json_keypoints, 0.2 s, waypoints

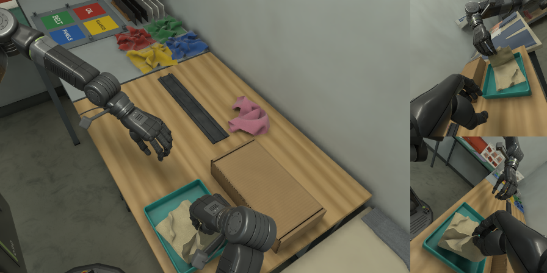R 458 -184 119, 0 10 -100, -9 99 10, 0, tips 17 46 122, 23 56 126, 4 50 124, -13 48 122, -27 49 109. L 458 68 138, 12 -22 -97, -45 86 -25, 34, tips 15 -22 124, 21 -71 126, 4 -72 125, -13 -72 122, -27 -73 109. Base. Camera 282 -465 841, 36 55 -76, 84 -54 0
{"right": {"points": [458.8, -195.7, 238.8, 459.1, -193.9, 118.4, 457.3, -174.0, 120.3], "thumb": [17.1, 46.1, 122.3], "index": [23.0, 56.2, 126.4], "middle": [4.5, 50.2, 124.0], "ring": [-12.8, 47.7, 122.0], "little": [-27.5, 49.4, 109.5]}, "left": {"points": [443.8, 94.4, 254.8, 445.4, 91.5, 131.8, 470.0, 45.1, 145.2], "thumb": [14.7, -22.3, 124.2], "index": [21.4, -71.5, 125.5], "middle": [3.6, -71.6, 125.1], "ring": [-12.7, -71.6, 121.9], "little": [-27.1, -73.4, 109.0]}, "base": [0.0, 0.0, 0.000]}

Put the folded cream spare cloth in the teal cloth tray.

{"right": {"points": [456.2, -175.0, 240.1, 456.5, -180.7, 119.8, 454.4, -160.9, 120.5], "thumb": [18.9, 70.7, 108.7], "index": [19.4, 35.4, 117.0], "middle": [4.8, 44.6, 120.8], "ring": [-12.7, 47.6, 122.0], "little": [-27.6, 49.8, 109.5]}, "left": {"points": [443.8, 94.4, 254.9, 445.3, 91.6, 131.8, 470.1, 44.8, 145.3], "thumb": [14.8, -21.9, 124.3], "index": [21.4, -71.6, 125.5], "middle": [3.7, -71.7, 125.0], "ring": [-12.6, -71.1, 121.8], "little": [-27.2, -73.0, 109.0]}, "base": [0.0, -0.1, 0.000]}
